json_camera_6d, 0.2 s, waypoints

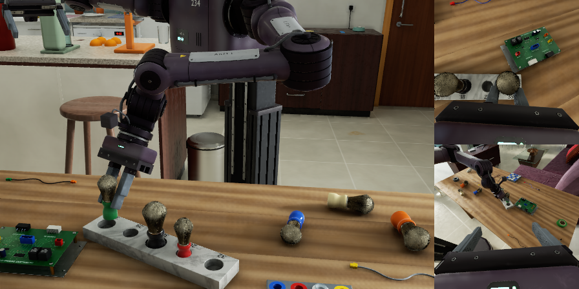R -430 -279 1072, 44 82 -38, -82 19 -55, 110. L -211 111 868, -33 94 -11, -81 -22 54, 26. Base. Camera 504, 1 -93 -37
{"right": {"position": [-0.430, -0.279, 1.072], "rotation": [0.375, -0.548, -0.748, -0.816, 0.188, -0.547], "gripper": 0.110}, "left": {"position": [-0.211, 0.111, 0.868], "rotation": [-0.480, -0.261, -0.838, -0.815, -0.222, 0.536], "gripper": 0.026}, "base": [0.000, 0.000, 0.000]}

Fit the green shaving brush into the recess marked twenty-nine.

{"right": {"position": [-0.429, -0.279, 1.072], "rotation": [0.376, -0.548, -0.747, -0.816, 0.186, -0.547], "gripper": 0.110}, "left": {"position": [-0.181, 0.113, 0.850], "rotation": [-0.463, -0.255, -0.849, -0.830, -0.213, 0.516], "gripper": 0.000}, "base": [0.000, 0.000, 0.000]}
